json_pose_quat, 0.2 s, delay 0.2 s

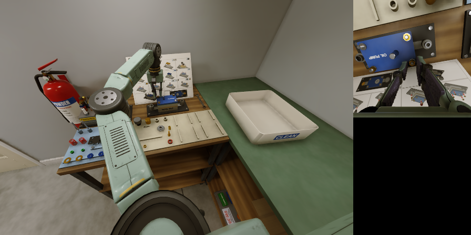R 873 -85 96, 0 0 -100, 26 97 0, 21. Camera 234 -23 511, 68 -20 -70, -28 -96 0
{"arm": {"position": [0.873, -0.085, 0.096], "rotation": [0.002, -0.131, -0.991, 0.000], "gripper": 0.021}}

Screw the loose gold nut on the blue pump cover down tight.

{"arm": {"position": [0.867, -0.084, 0.097], "rotation": [0.002, -0.077, -0.997, 0.000]}}
